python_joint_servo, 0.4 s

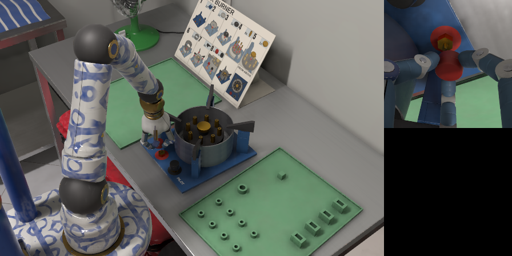R joints -43 24 -11 126 16 21 -100, 398 224 78, 13 11 -99, -48 88 3, 24, tips 0 -19 145, 18 10 146, -18 11 145. Torso joints 583. Base. Camera -149 -734 1175, 42 59 -69, 82 -58 0
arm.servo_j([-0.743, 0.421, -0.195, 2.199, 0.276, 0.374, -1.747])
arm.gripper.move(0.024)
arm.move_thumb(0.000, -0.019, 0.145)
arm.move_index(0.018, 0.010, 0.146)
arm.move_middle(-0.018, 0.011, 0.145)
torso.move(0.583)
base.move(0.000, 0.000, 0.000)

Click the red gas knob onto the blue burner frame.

arm.servo_j([-0.745, 0.448, -0.193, 2.230, 0.274, 0.278, -1.750])
arm.gripper.move(0.010)
arm.move_thumb(0.000, 0.004, 0.132)
arm.move_index(-0.013, -0.008, 0.124)
arm.move_middle(0.013, -0.005, 0.124)
